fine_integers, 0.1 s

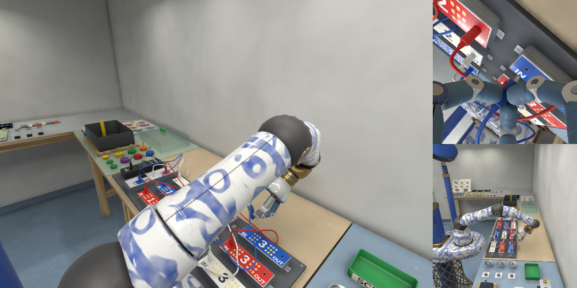R 488 110 82, -67 27 -69, -10 -96 -27, 8, tips 0 -12 133, 10 5 130, -9 10 133. Base. Camera 44 -210 538, 62 69 -37, 75 -66 1
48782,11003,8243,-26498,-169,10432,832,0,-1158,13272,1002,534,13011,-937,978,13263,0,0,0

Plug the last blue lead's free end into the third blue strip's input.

47576,11038,6948,-26505,-188,10431,0,0,-770,12952,917,457,13010,-548,502,12891,1,-5,-1
